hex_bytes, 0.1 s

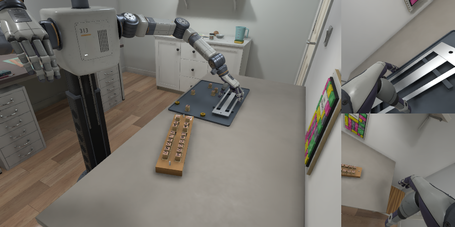R -311 173 512, 0 100 0, 73 0 -69, 96, tips 15 -12 123, 21 106 124, 4 106 125, -13 107 122, -28 104 102. L 343 539 1107, 0 100 0, -88 0 47, 96, tips 15 12 123, 24 -106 124, 6 -106 125, -10 -40 66, -21 -39 59. Base. Camera 1434, 0 50 86, 100 -1 0

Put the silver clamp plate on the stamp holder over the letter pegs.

8008008008008008000008008008008008008008008008008008008008008008007FB80581D800800800000800800800800800800800800800800800800800800800800800800
